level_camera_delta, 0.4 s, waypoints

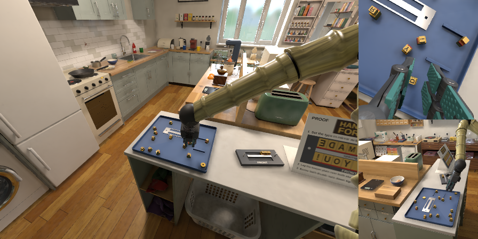R 56 513 518, 6 94 34, 99 -1 -16, 24. Base. Camera 1507, 0 59 81, 100 0 0

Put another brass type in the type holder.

R500567502500509500500 B500500500
